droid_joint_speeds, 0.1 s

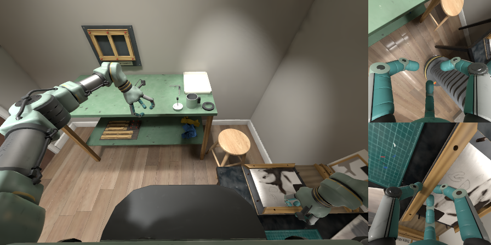R joints 53 94 -102 126 -138 61 -154, 207 -466 807, -1 -1 -100, 100 1 -1, 21, tips 0 -24 147, 12 9 145, -13 10 145. L joints 83 32 -84 57 -101 94 -96, 630 195 975, -1 -42 -91, -1 -91 42, 46, tips 0 31 133, 27 -16 133, -27 -15 133. Torso joints 415. Base. Head 0 47. Camera 104 -2 1449, 68 0 -74, -1 -100 0

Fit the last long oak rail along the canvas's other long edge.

[-0.05, -0.07, -0.05, -0.07, -0.05, -0.09, 0.09, 0.95, 0.000, 0.000, 0.000, 0.000, 0.000, 0.000, 0.000, 0.000, 0.000, 0.00, 0.00, 0.00, 0.01, 0.00, 0.00, 0.00, 0.67, 0.000, 0.000, 0.000, 0.000, 0.000, 0.000, 0.000, 0.000, 0.000, 0.000, 0.000, 0.000, 0.00, 0.00, 0.00]
